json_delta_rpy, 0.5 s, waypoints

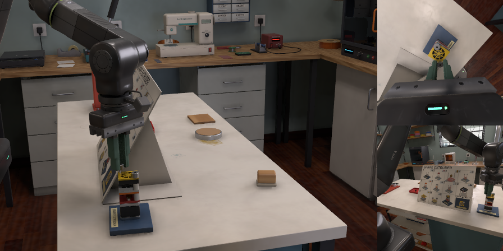R 504 -408 134, 0 0 -100, -76 -65 0, 15. Base. Camera 504 -1413 519, 14 95 -29, 99 -15 -2

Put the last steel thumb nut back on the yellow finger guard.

{"arm": {"position": {"x": -0.2, "y": -0.6, "z": -5.9}, "grip": 0.00}, "base": {"forward": 0.0, "left": -0.2, "turn_left": 0.0}}
